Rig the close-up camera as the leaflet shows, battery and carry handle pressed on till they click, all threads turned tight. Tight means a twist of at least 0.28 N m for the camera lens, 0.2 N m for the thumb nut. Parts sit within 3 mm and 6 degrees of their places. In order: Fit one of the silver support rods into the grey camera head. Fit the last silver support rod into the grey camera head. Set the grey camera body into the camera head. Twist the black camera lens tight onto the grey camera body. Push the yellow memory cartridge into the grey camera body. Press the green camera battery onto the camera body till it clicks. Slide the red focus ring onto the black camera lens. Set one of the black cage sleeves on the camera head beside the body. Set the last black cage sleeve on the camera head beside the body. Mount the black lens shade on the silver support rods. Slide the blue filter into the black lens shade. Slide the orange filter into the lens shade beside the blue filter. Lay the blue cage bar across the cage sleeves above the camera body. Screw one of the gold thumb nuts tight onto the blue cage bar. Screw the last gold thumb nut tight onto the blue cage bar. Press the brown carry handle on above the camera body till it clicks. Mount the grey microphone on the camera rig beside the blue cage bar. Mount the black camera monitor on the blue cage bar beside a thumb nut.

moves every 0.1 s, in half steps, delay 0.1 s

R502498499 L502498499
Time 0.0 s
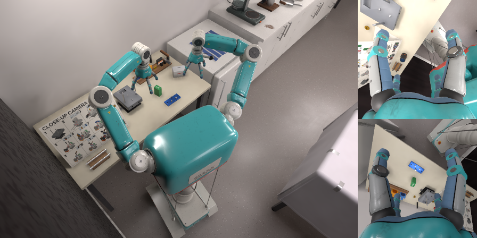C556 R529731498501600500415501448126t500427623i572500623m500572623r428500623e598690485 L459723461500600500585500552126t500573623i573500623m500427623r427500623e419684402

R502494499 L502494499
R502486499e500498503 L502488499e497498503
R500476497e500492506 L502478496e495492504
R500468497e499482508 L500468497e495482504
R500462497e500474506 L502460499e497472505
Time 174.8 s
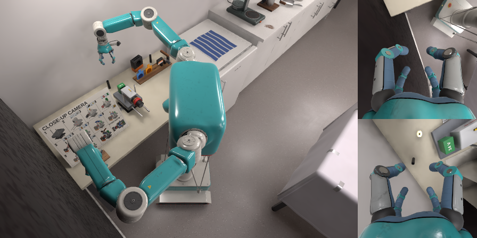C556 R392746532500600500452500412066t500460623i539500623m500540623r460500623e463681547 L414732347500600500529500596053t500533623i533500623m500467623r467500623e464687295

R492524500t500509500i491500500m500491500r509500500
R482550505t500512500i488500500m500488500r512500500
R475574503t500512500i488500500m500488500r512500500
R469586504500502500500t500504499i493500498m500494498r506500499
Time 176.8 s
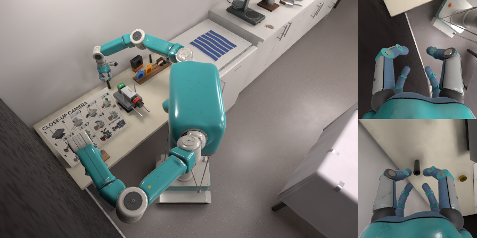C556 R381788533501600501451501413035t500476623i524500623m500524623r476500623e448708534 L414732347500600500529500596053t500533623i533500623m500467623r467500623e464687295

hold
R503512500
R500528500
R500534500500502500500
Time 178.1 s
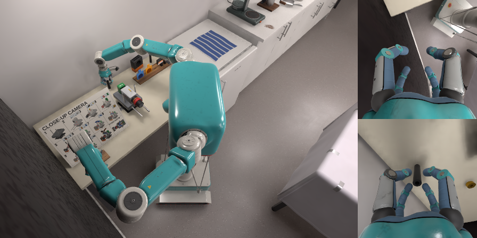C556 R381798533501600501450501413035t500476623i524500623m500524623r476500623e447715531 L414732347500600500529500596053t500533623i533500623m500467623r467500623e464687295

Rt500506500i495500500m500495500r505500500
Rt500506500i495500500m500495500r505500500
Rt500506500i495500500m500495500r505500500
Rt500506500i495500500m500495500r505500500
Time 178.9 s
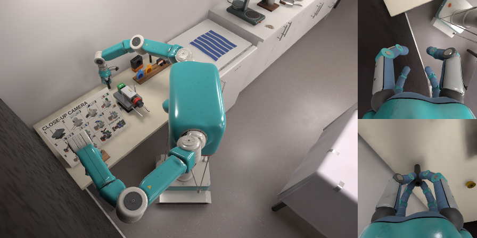C556 R381798533501600501450501413014t500489625i514500624m500516624r486500624e447715531 L414732347500600500529500596053t500533623i533500623m500467623r467500623e464687295

Rt500526481i467500473m500465473r534500473
Rt500536466i457500449m500455450r544500449
Rt500537462i456500443m500455443r544500442
Ri457500444m500455443r544500443
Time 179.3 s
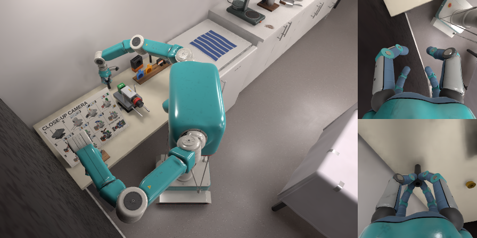C556 R381798533501600501450501413010t500490623i511500622m500514623r488500623e447715531 L414732347500600500529500596053t500533623i533500623m500467623r467500623e464687295

Ri457500445m500455444
Rr544500444
hold
R501482499500498500500
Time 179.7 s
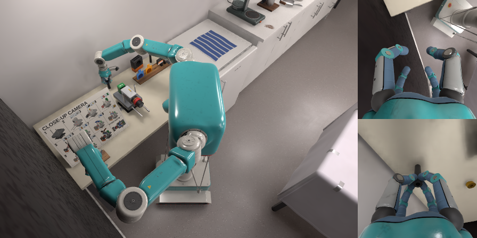C556 R381798533501600501450501413009t500491622i511500622m500514622r488500622e447715531 L414732347500600500529500596053t500533623i533500623m500467623r467500623e464687295

R503454497500496500500
R507424493500494500500e512436522
R515402484500490500500
R525396471500484500500
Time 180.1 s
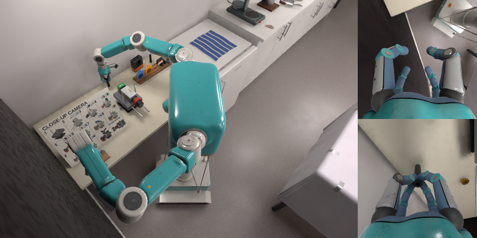C556 R381790533501600501452501412009t500491622i511500622m500513622r488500622e448708534 L414732347500600500529500596053t500533623i533500623m500467623r467500623e464687295

R533400460500482500500
R540406450500480500500
R547414440500478500500
R554424432499478499500e527444515
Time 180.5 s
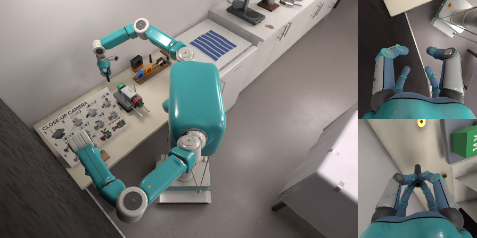C556 R387769525500600501464501407009t500491622i511500622m500513622r488500622e454693541 L414732347500600500529500596053t500533623i533500623m500467623r467500623e464687295

R556432427499478499500
R559438424499476499500
R561444422500476500500
R562448421500478500500
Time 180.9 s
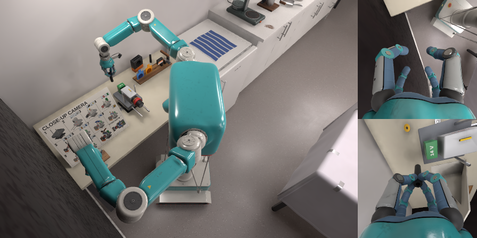C556 R400754507500600501482501402009t500491622i511500622m500513622r488500622e460680544 L414732347500600500529500596053t500533623i533500623m500467623r467500623e464687295

R562452418499480499500e507464490
R563464419499484499500e500470486
R561480422500486500500e493480482
R545502441500490500500t500536464
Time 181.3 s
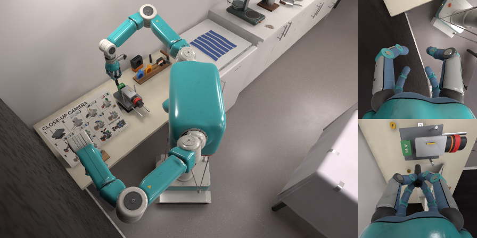C556 R413745490500600501496501400009t500491622i511500622m500513622r488500622e460674541 L414732346500600500529500596053t500533623i533500623m500467623r467500623e464687295

R525524468499494499500
R510528487
R504516498
R503502500
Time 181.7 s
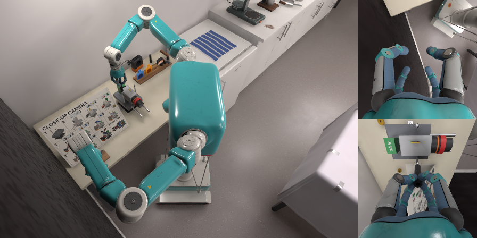C556 R418749484500600500500500400009t500491622i511500622m500513622r488500622e459675540 L414732347500600500529500596053t500533623i533500623m500467623r467500623e464687295

hold
hold
R500504503499500501500
R500510503499500504500
